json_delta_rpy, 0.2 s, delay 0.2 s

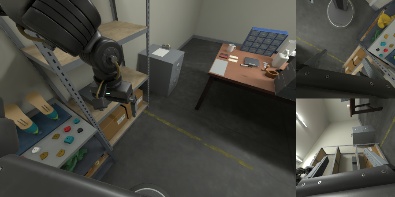R 75 -215 -26, 99 9 10, 11 -11 -99, 110. L 342 179 425, 0 0 -100, 0 100 0, 110. Base. Camera 127 18 748, 67 16 -73, 23 -97 0

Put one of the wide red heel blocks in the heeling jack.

{"right": {"position": {"x": 0.3, "y": 0.4, "z": 0.7}}, "left": {"position": {"x": 0.0, "y": 0.5, "z": 0.3}}, "base": {"forward": 37.9, "left": 2.1, "turn_left": 6.9}}
